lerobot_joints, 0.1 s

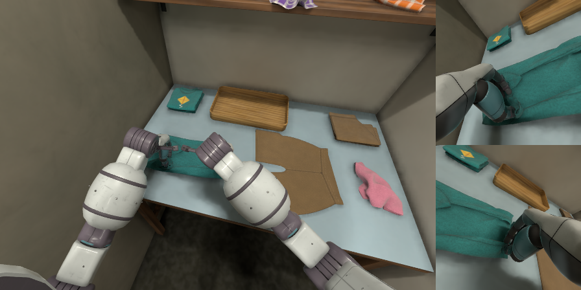R joints 31 12 -47 111 -6 -103 65, 556 30 853, -9 3 -100, 93 -35 -10, 0, tips 22 50 150, 30 69 152, 6 71 153. L joints 15 21 -9 112 10 -82 24, 597 265 830, -7 -2 -100, -99 -15 7, 35, tips 21 -30 153, 30 -86 155, 6 -86 155. Torso joints 554. Base. Camera 123 6 1529, 63 5 -78, 8 -100 0
{"right_j1.pos": 30.9, "right_j2.pos": 12.3, "right_j3.pos": -46.9, "right_j4.pos": 110.6, "right_j5.pos": -5.6, "right_j6.pos": -103.1, "right_j7.pos": 64.6, "right_grip.pos": 0, "right_thumb_x.pos": 21.6, "right_thumb_y.pos": 50.4, "right_thumb_z.pos": 150.3, "right_index_x.pos": 30.1, "right_index_y.pos": 69.2, "right_index_z.pos": 152.3, "right_middle_x.pos": 5.7, "right_middle_y.pos": 70.8, "right_middle_z.pos": 152.8, "left_j1.pos": 14.8, "left_j2.pos": 21.2, "left_j3.pos": -8.6, "left_j4.pos": 112.4, "left_j5.pos": 10.0, "left_j6.pos": -82.2, "left_j7.pos": 24.0, "left_grip.pos": 30, "left_thumb_x.pos": 21.1, "left_thumb_y.pos": -30.4, "left_thumb_z.pos": 153.2, "left_index_x.pos": 30.2, "left_index_y.pos": -85.8, "left_index_z.pos": 155.0, "left_middle_x.pos": 5.7, "left_middle_y.pos": -86.1, "left_middle_z.pos": 154.5, "t1.pos": 554.3, "forward.pos": 0.0, "left.pos": 0.0, "turn_left.pos": 0.0}

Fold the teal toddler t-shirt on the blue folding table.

{"right_j1.pos": 30.9, "right_j2.pos": 12.3, "right_j3.pos": -46.9, "right_j4.pos": 110.6, "right_j5.pos": -5.6, "right_j6.pos": -103.1, "right_j7.pos": 64.6, "right_grip.pos": 0, "right_thumb_x.pos": 22.4, "right_thumb_y.pos": 52.2, "right_thumb_z.pos": 149.6, "right_index_x.pos": 30.0, "right_index_y.pos": 67.3, "right_index_z.pos": 151.6, "right_middle_x.pos": 5.7, "right_middle_y.pos": 70.7, "right_middle_z.pos": 152.8, "left_j1.pos": 14.8, "left_j2.pos": 21.2, "left_j3.pos": -8.6, "left_j4.pos": 112.4, "left_j5.pos": 9.9, "left_j6.pos": -82.2, "left_j7.pos": 24.0, "left_grip.pos": 27, "left_thumb_x.pos": 21.1, "left_thumb_y.pos": -31.9, "left_thumb_z.pos": 153.2, "left_index_x.pos": 30.2, "left_index_y.pos": -83.8, "left_index_z.pos": 155.0, "left_middle_x.pos": 5.7, "left_middle_y.pos": -85.2, "left_middle_z.pos": 154.5, "t1.pos": 554.3, "forward.pos": -0.1, "left.pos": 0.0, "turn_left.pos": 0.0}
